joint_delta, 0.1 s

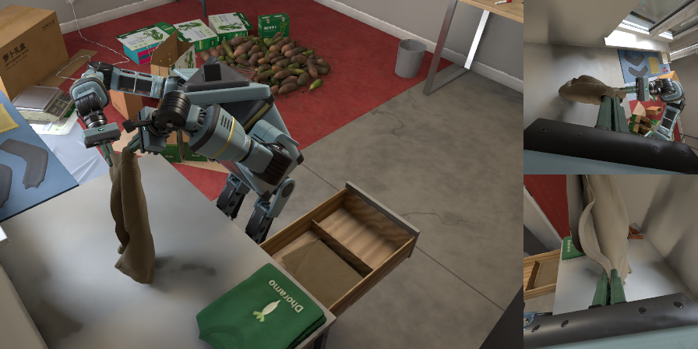R joints 135 40 -87 102 124 -46 -26, 511 -11 562, 16 82 -55, 99 -13 9, 3. L joints -17 139 88 72 133 -86 24, 517 193 757, 32 -60 -73, -43 -78 45, 3. Torso joints 411. Base. Camera 916 1144 1558, -50 -54 -68, -75 66 2

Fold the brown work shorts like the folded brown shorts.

R523495509469498448477499 L490494510509487499411497 B500500500
